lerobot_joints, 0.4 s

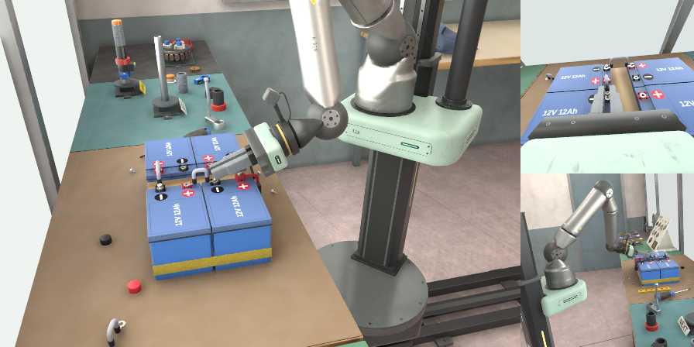R joints 23 42 33 128 -131 74 -27, 583 -100 898, 70 -62 -36, -66 -75 0, 8. Torso joints 484. Camera 1133 392 1312, -70 -51 -50, -58 81 -1
{"j1.pos": 22.9, "j2.pos": 42.3, "j3.pos": 32.5, "j4.pos": 128.0, "j5.pos": -130.6, "j6.pos": 74.4, "j7.pos": -26.5, "grip.pos": 7, "t1.pos": 484.5}

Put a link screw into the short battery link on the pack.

{"j1.pos": 22.8, "j2.pos": 42.8, "j3.pos": 32.3, "j4.pos": 127.9, "j5.pos": -131.3, "j6.pos": 75.1, "j7.pos": -25.8, "grip.pos": 5, "t1.pos": 484.5}
